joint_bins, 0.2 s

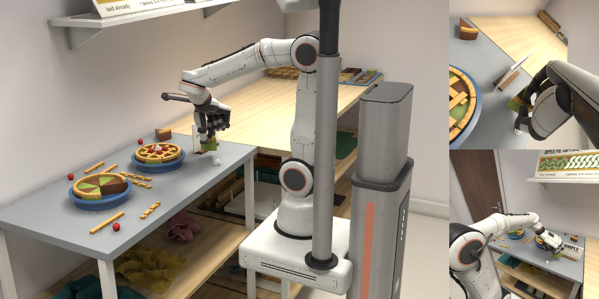R joints 1 -10 123 -67 78 75, 475 -150 934, 0 -7 -100, 18 -98 7, 2, tips 24 49 154, 26 81 156, 9 64 89, -14 61 80, -31 60 72. Torso joints 365. Base. Camera -468 1327 1564, 48 -80 -35, -86 -50 -4

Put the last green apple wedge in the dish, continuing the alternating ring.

116 119 133 132 118 115 0 128 128 128 128 128 128 128 128 128 128 128 128 128 128 128 128 128 128 128
